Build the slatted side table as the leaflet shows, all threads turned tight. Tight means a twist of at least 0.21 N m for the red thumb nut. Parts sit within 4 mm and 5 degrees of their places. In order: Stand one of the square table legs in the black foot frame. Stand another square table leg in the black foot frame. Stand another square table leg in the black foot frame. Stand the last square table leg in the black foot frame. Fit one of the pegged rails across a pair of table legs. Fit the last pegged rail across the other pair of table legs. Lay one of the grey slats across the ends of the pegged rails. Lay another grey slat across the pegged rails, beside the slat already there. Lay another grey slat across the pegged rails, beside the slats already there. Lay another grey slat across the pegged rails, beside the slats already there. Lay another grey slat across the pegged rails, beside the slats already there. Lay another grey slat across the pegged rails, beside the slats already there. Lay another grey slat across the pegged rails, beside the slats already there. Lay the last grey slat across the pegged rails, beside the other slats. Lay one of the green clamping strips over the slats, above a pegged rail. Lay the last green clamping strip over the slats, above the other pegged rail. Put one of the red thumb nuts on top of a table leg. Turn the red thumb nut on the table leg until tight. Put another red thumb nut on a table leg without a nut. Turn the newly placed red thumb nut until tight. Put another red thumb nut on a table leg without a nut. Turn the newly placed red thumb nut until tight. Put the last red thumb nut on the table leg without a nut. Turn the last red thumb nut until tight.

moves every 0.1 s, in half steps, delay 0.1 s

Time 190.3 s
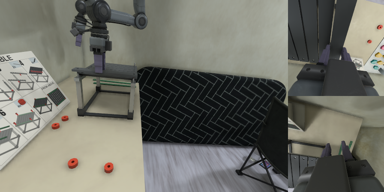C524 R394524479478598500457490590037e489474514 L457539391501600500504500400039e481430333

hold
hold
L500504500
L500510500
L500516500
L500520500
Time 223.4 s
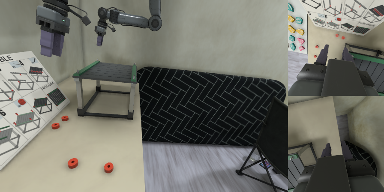C524 R416523524480598509496490599036e517474518 L423523367480597490495510599048e475425317

B487516461
B484520452
B482523444
B481526436
B479529430
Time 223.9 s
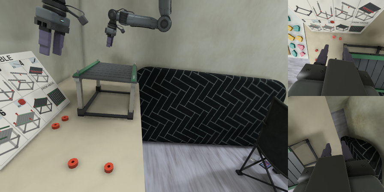C524 R436523529482598512512490599036e535474507 L419523373479598493510510599048e461425315

B478530426
B477531423
B477531423
B477531425
B478530428
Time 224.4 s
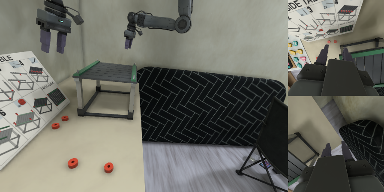C524 R474523531486598517539490591036e562474482 L413523386478598499538510592048e437425319

B479528432
B481525438
B483521446
B486518455
B489514465
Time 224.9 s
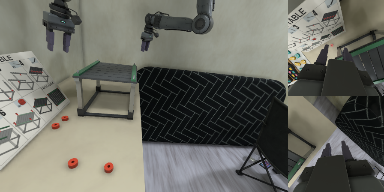C524 R506523523490598520561490579036e580474453 L411523398478598504560510580048e418425327

B493509476
B496505488
hold
hold
hold
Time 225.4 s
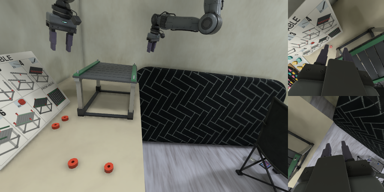C524 R515523519492598520567490574036e584474444 L411523402479598506566510575048e412425330

hold
hold
L504506490504504501500
L508512480509508503494
L516524460513512504500
